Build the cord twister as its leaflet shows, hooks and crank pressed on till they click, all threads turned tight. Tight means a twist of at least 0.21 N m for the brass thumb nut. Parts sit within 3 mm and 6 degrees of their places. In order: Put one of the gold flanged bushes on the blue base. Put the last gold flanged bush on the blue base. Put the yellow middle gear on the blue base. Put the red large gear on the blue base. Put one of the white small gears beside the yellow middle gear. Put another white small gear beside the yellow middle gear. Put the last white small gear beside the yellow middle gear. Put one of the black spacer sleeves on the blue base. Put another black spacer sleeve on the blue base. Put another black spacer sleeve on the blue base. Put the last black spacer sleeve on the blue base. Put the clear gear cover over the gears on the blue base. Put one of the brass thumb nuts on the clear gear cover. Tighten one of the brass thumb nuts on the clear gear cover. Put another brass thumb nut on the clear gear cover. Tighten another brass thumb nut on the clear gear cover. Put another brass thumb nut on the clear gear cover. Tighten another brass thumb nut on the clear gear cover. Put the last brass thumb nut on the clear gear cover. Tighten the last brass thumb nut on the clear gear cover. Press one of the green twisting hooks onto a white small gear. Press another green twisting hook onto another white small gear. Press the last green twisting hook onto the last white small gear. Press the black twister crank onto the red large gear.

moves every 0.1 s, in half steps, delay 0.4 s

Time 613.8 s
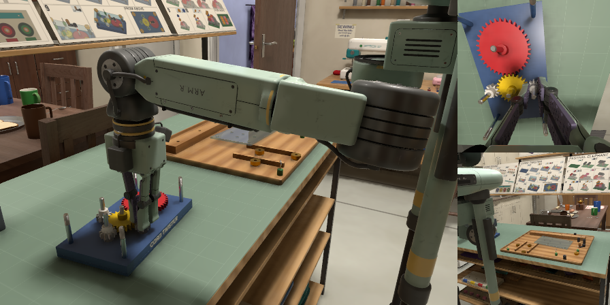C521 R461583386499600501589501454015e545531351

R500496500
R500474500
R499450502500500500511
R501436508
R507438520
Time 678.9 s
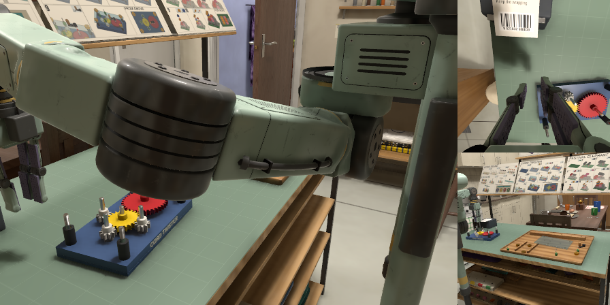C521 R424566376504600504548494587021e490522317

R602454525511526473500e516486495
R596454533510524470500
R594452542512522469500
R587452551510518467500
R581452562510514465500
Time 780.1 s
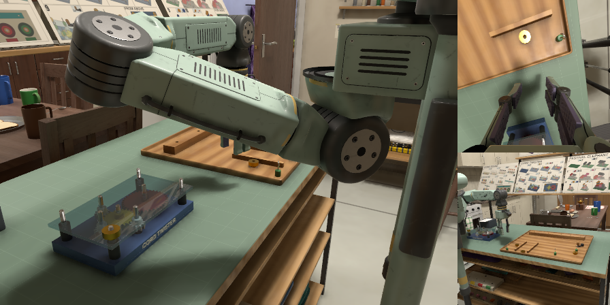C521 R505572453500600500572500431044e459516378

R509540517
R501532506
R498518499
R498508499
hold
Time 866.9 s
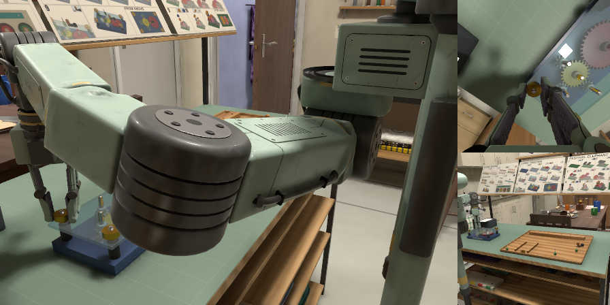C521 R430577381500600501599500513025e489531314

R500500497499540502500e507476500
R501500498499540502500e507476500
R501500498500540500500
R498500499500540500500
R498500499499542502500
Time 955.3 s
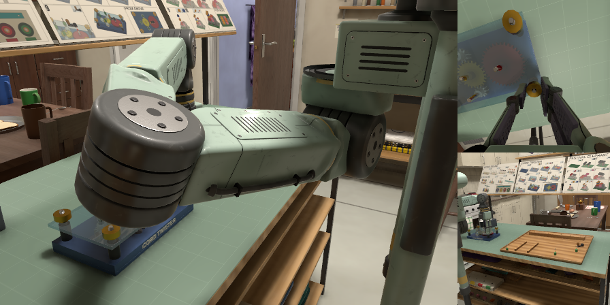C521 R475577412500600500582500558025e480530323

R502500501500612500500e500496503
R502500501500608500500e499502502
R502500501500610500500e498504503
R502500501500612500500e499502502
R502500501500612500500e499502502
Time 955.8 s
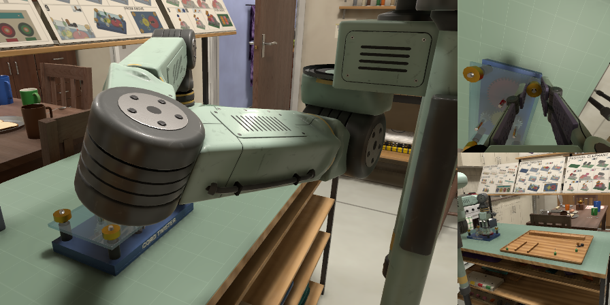C521 R475577412500600500588500452025e480530323

R502500501498610499500e497500500
R503500500498614499500e502490501
R501500498500614500500e501502498
R501500498500612500500e502498501
R501500498500610500500e499506502
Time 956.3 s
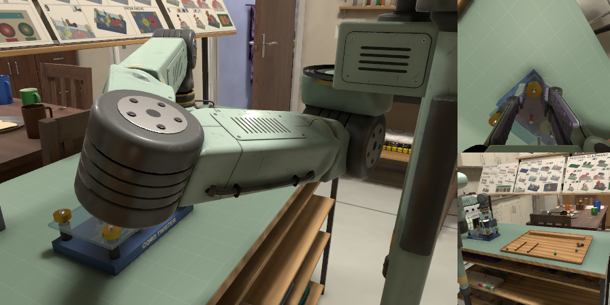C521 R475577412500600500516500401025e479531323

R501500498500610500500
R501498498498612499500
R500498500498584499510e484534508
R500498500500544500508
hold
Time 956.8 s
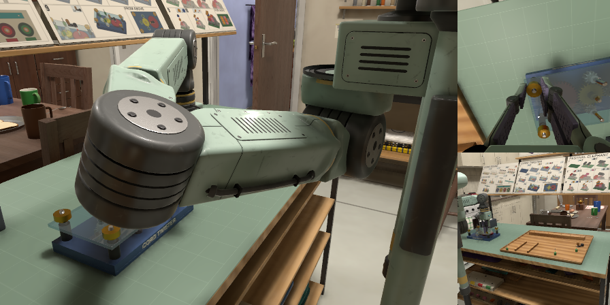C521 R476577412500600500423500437025e479533323

hold
R500500500500476500500
R500500500500432500500
R500500500500400500500
R500500500500390500500e520446493
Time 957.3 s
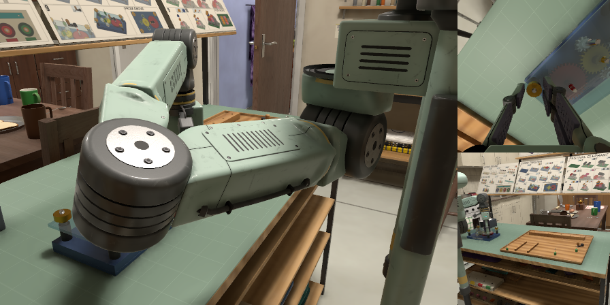C521 R476577412500600500404500470034e477538324

R500500500500388500500
R500500500500388500500
R500500500501390498500e526446495
R499500502502388501500
R500500500500388500500e516468499
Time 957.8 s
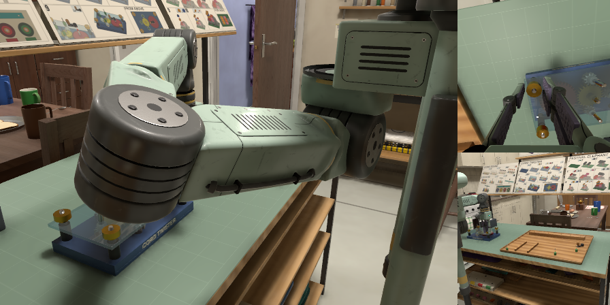C521 R476577412500600499458499409034e481526323

R498500499500390500500e507488498
R498500499500388500500e500504497
R500500500500390500500e500504497
R500500500502390501500e502502501
R500500500500388500500e498506499
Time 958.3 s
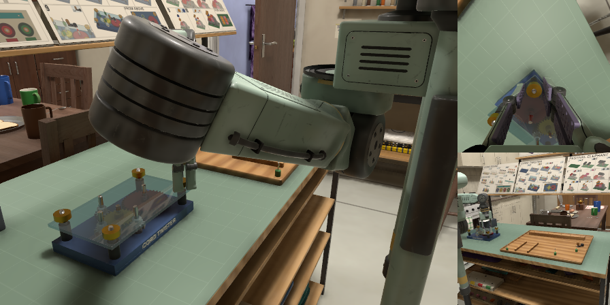C521 R475577412500600499564499423034e486516322

R500500500500386500500e503494500
R500500500500388500500e503496500
R501498498499390502500e504494498
R500500500500390500500e500502500
R500500500500388500500e500500500
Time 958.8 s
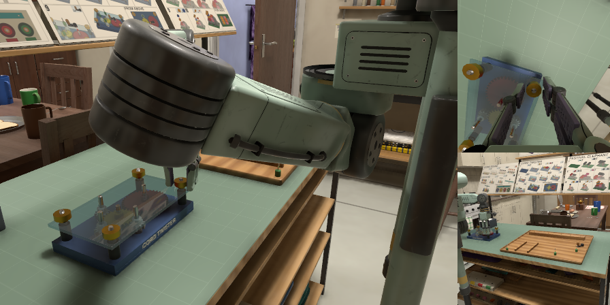C521 R475577412500600500600500506034e486516322

R500500500500390500500e501500498
R501500498500388500500e498506499
R500500500500388500500e500498500
R500500500500388500500e499500502
R500500500500390500500e500502500
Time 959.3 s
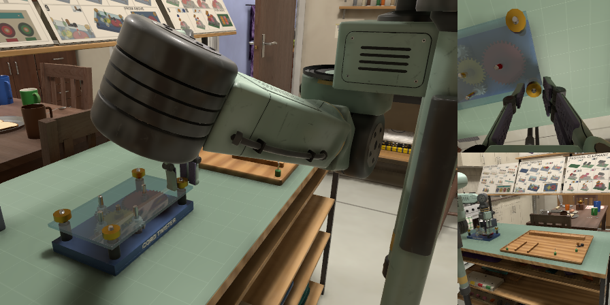C521 R475577412500600500547500588034e486515322

R500500500500390500500e500500500
R500500500500388500500e497506500
R502500501500388500500e502494501
R502500501500390500500
R501500498500416500500
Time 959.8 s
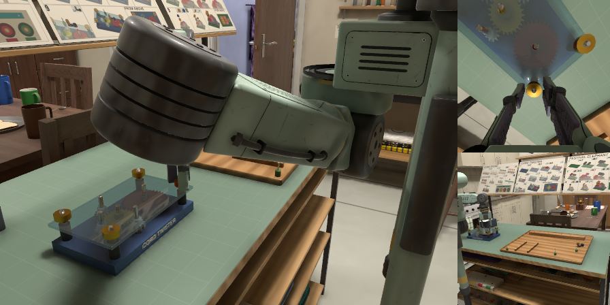C521 R475577412500600500449500586034e486516322

R501500498500458500500
hold
hold
R500500500500500500489
hold
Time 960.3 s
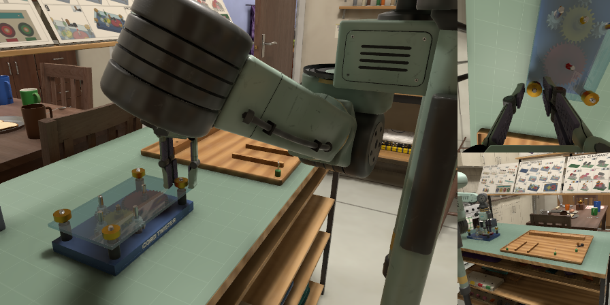C521 R476577412500600500403500523034e489510322

hold
R500500500
R500500500498508499500
R500500500498546499500e484528498
R501500498500588500500
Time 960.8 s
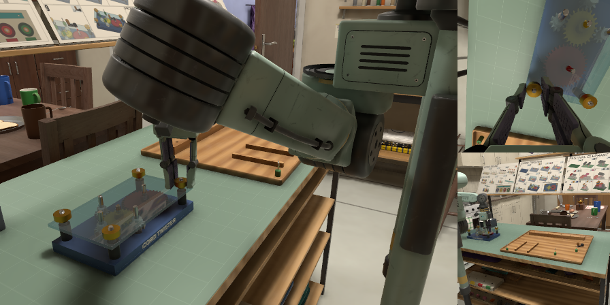C521 R476577412500600500402500522026e489509322

R501500498501608498500
R501500498500610500500e473560499
R500500500500614500500
R500500500500612500500
R500500500500610500500
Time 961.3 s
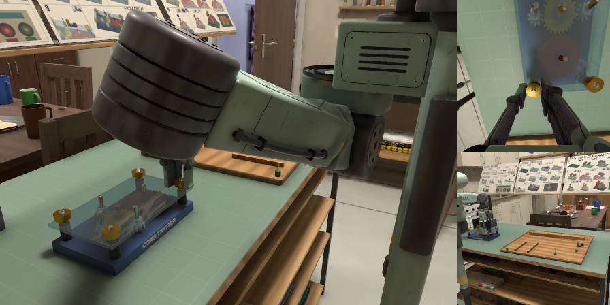C521 R475577412500600500426500568026e485518322

R500500500500610500500e492522501
R500500500500610500500e498506499
R500500500500610500500e501498498
R500500500498612499500e496508499
R500500500498614499500e498500499
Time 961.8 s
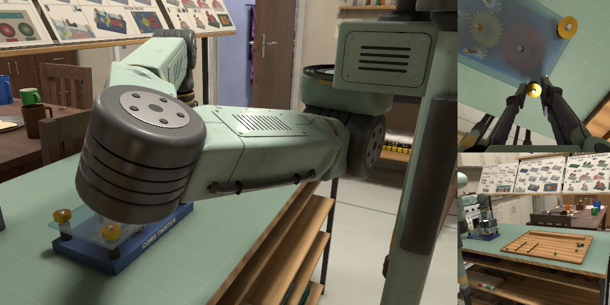C521 R475577412500600500521500598025e480530323

R500500500500612500500e500502500
R500500500500610500500e501498498
R500500500500610500500e498506499
R500500500500614500500e501498498
R500500500500612500500e503492500
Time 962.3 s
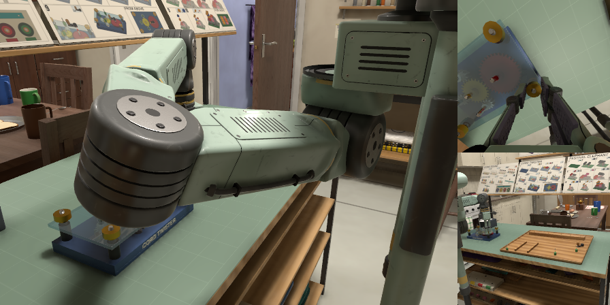C521 R476577412500600500595500532026e480530323

R500500500500612500500e501498498
R500500500500612500500e500498503
R500500500500610500500e498502506
R500500500500610500500e499502502
R500500500500612500500e499502502
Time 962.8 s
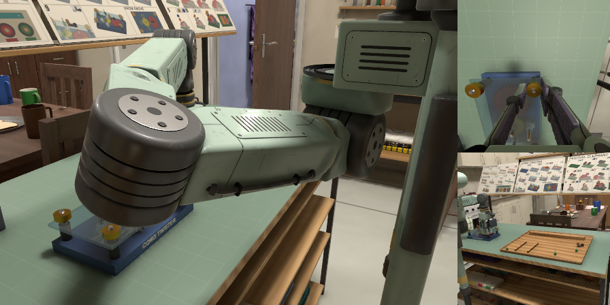C521 R476577412500600500577500436025e480530322

R500500500500612500500e500496503
R500500500500612500500e499502502
R500500500500610500500e499502502
R500500500500612500500e498504503
R500500500500614500500
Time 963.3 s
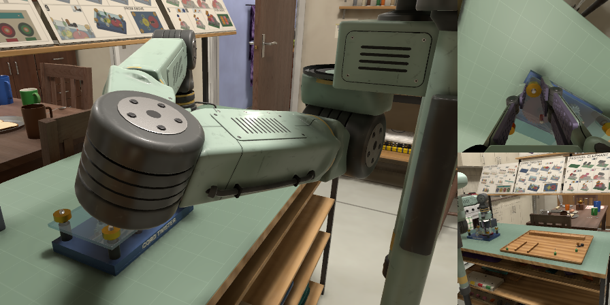C521 R476577412500600500485500401025e480531322

R500500500500604500510
R502500501500566500508
R503500500500524500500
hold
R500500500500494500500
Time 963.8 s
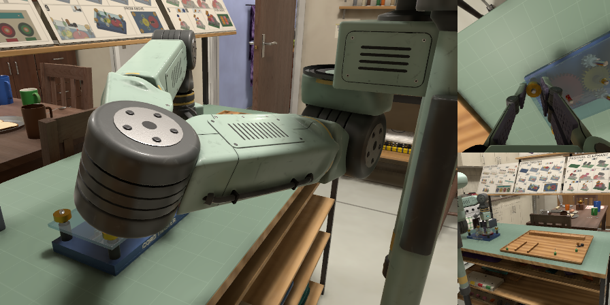C521 R475577412500600500408500460027e478536323

R499500502500458500500e508474496
R500500500500420500500
R500500500500402500500
R498500499500398500500
R497500500500398500500
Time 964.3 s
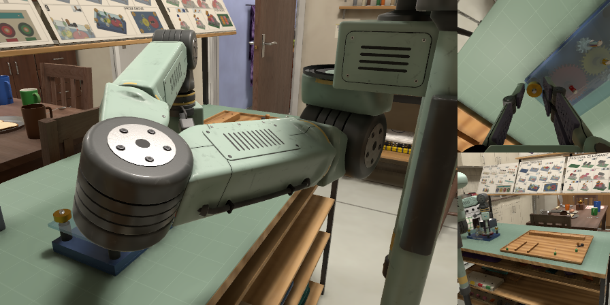C521 R476577412500600500409500459034e478535324

R500500500500400500500e522450494
R500500500500398500500
R500500500500398500500
R500500500502400501500e513478500
R500498500502398501500e510486497
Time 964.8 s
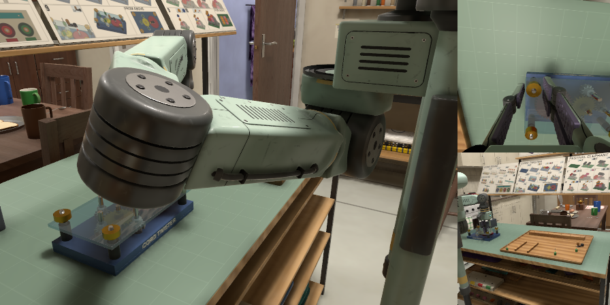C521 R476577412500600499478499403034e483523322

R500498500500398500500e500502497
R498500499500400500500e503496500
R497502500500400500500e501502496
R498500499500404500500e504494498
R500500500500440500500
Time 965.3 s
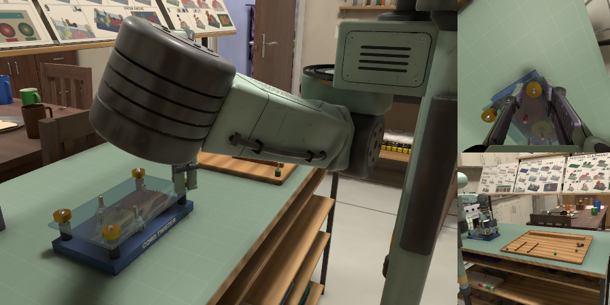C521 R476577412500600500566500425034e486516322

R500500500500478500500
hold
hold
R500500500500502500481
hold
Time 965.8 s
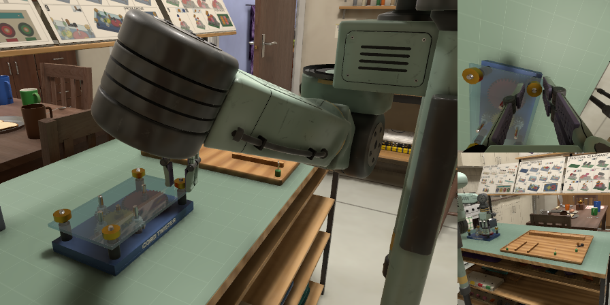C521 R475577412500600500598500479034e487515322

hold
hold
hold
hold
R500500500500504500500
R500500500500528500500
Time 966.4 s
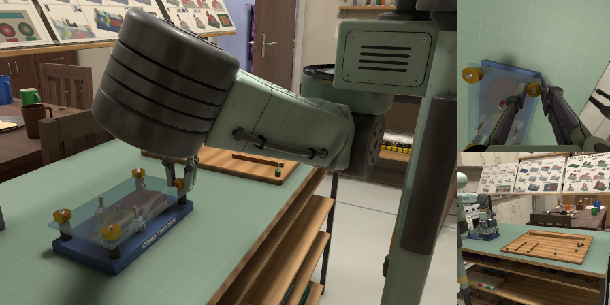C521 R475577412500600500598499478026e487515322

R500500500500554500500
R500500500500568500500
R500500500500566500500
R500500500500556500500
R500500500500546500500
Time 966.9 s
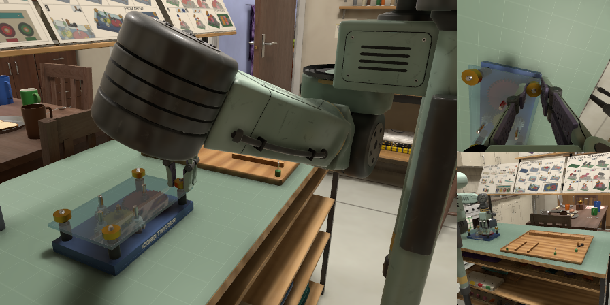C521 R475577412500600500594499465025e485518322

R500500500500540500500
R500500500500540500500
R500500500500540500500
R500500500500538500500
R500500500500492500500
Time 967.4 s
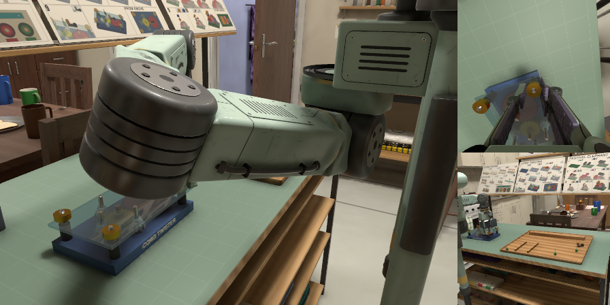C521 R475577412500600499563499423025e482525322

hold
hold
hold
hold
R500500500500508500500
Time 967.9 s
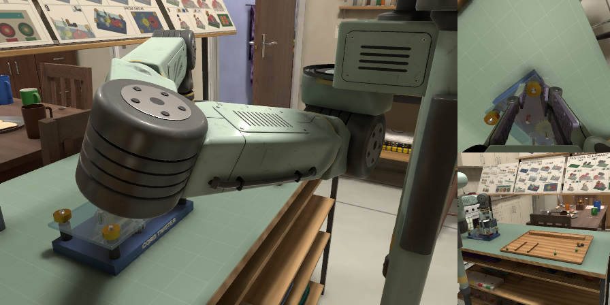C521 R475577412500600499551499414025e481527322

R500500500500518500500
R500500500500516500500
hold
hold
R500500500500504500511
hold
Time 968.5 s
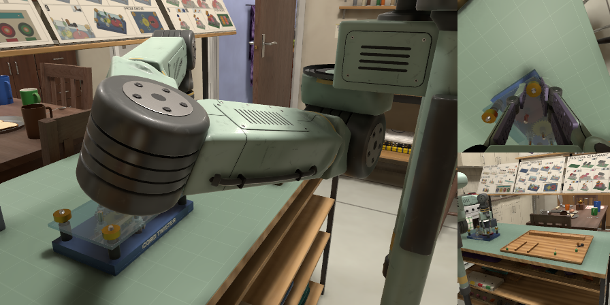C521 R475577412500600499546499411025e481528322

hold
hold
R500496500
R500480500
R500462500
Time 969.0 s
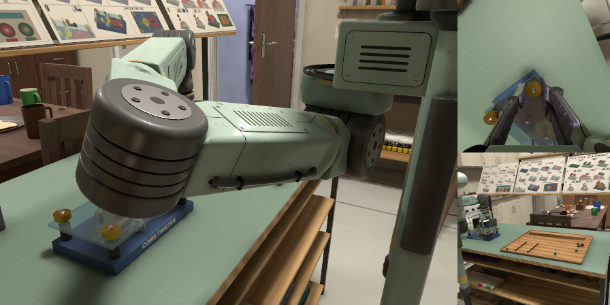C521 R475577412500600499544499410036e480528322

R500462500
R500474500
hold
R500498500
hold
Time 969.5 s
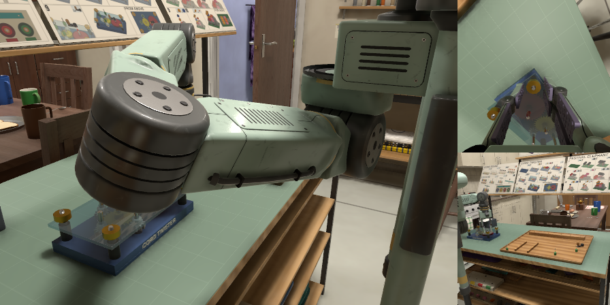C521 R475572412500600500543500410036e481525323

hold
B499498500
B496494500
R502500501 B492487500
B488479500
B484473501
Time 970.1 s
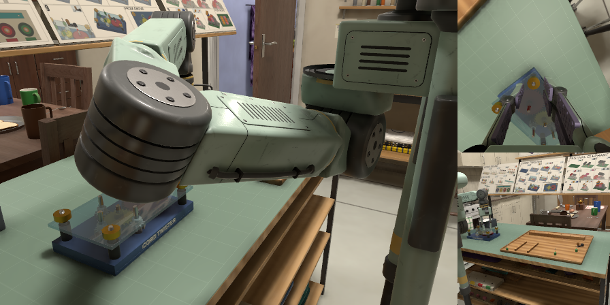C521 R476570412500600499543499410036e481525323

B480468501
B478464501
B476461501
B475459501
B475459501
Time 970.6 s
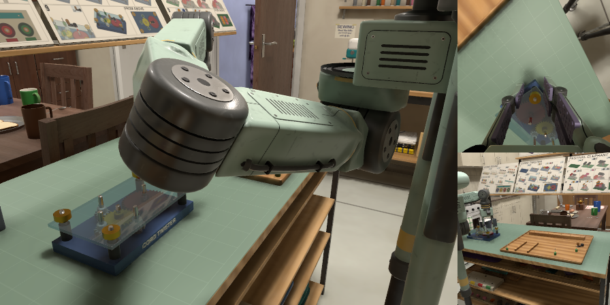C521 R487570418500600500544499410036e493525330

B476460501
B478463500
B479466500
B482471501
B486477501
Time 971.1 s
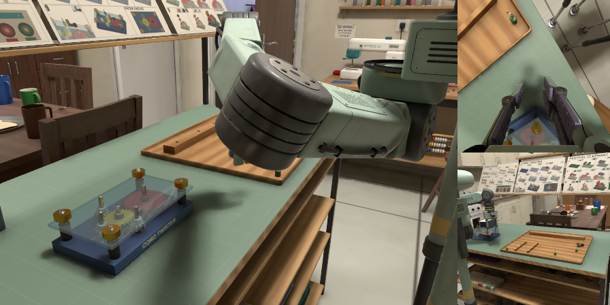C521 R509570431500600499544499410036e514525342

B490483500
B494489500
hold
hold
hold
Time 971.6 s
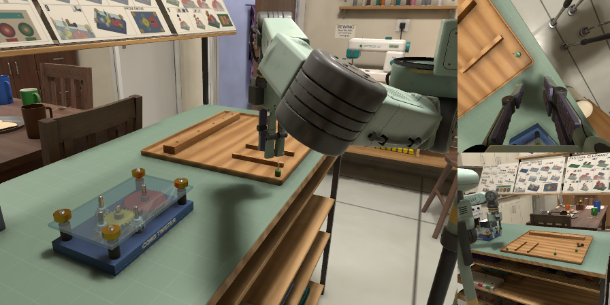C521 R524570440500600499544499410036e529525351

hold
hold
R502500507500526500488e492504507
R506502515500552500500e493490510
R508504519500564500500e488492516
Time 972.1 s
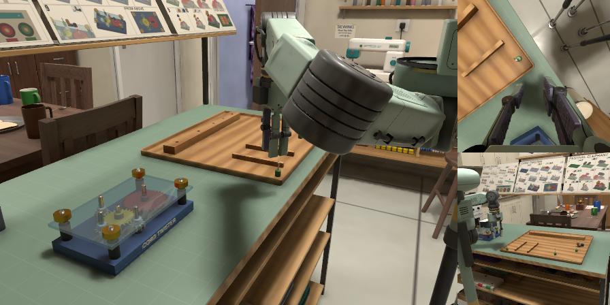C521 R524570440500600499544499410036e530525351

R510502520500570500500
R510504520500576500500e477510523
R509504522500576500500e485496516
R510502520500574500500e481504521
R510502523501574498500e483502519
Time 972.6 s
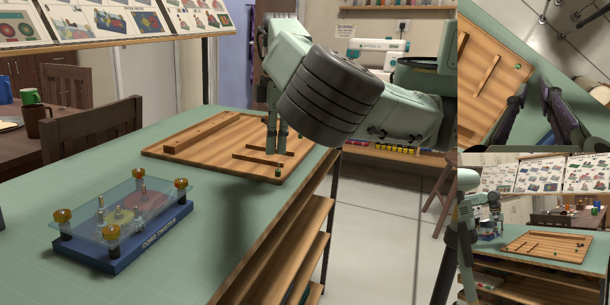C521 R526570444500600500493500400024e526525355

R510504523501576498500e485496519
R510504520500574500500e481506521
R508504519500574500500e475526523
R507506518500572500500
R506516515500556500500
